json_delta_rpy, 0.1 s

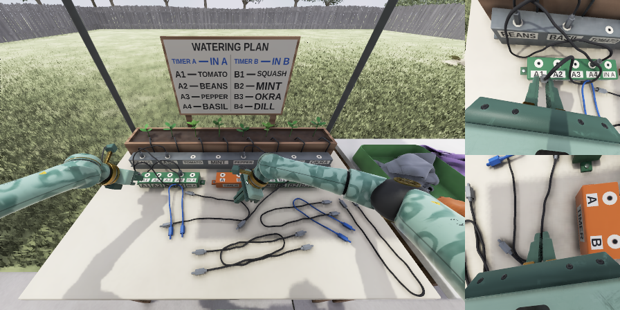R 485 -19 34, -5 49 -87, 99 14 2, 4. L 545 374 93, 55 -10 -83, -20 -98 -1, 15. Base. Head 0 43. Camera 159 0 574, 73 0 -68, 0 -100 0

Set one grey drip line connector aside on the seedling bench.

{"right": {"position": {"x": -1.4, "y": -0.2, "z": -2.2}, "rotation": {"roll": -0.2, "pitch": 0.0, "yaw": 1.4}, "grip": 0.00}, "left": {"position": {"x": -7.2, "y": 3.8, "z": -2.0}, "rotation": {"roll": 1.2, "pitch": 4.4, "yaw": -3.8}, "grip": 0.00}}
